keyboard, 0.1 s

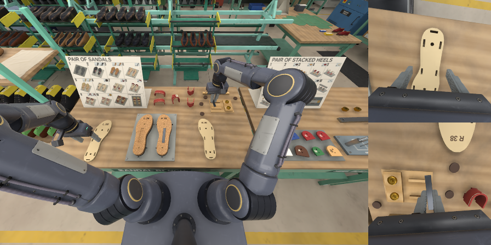R 182 552 538, 0 100 0, -99 0 -14, 13. L -482 568 275, 0 100 0, -100 0 -3, 76. Base. Head 0 56. Camera 626, 0 83 56, 100 0 0

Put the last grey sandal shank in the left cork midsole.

R> a18 r2 s9 x13
